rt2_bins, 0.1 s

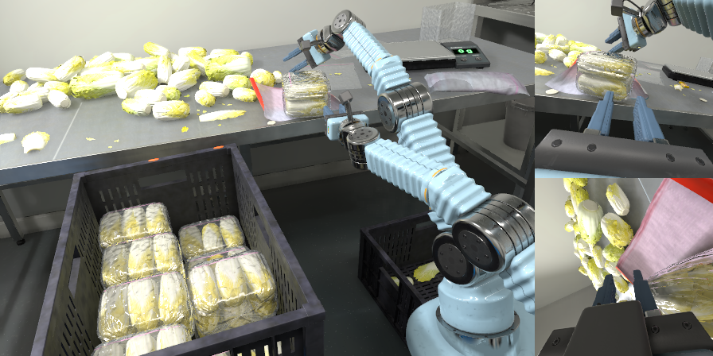R 193 -903 934, 53 -67 -53, -33 41 -85, 30. L 176 -624 873, -14 -99 0, -99 14 0, 32. Camera 609 287 1284, -21 -83 -52, -95 29 -7

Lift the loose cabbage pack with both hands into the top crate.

0 127 133 128 129 128 136 173 128 128 128 128 128 128 168
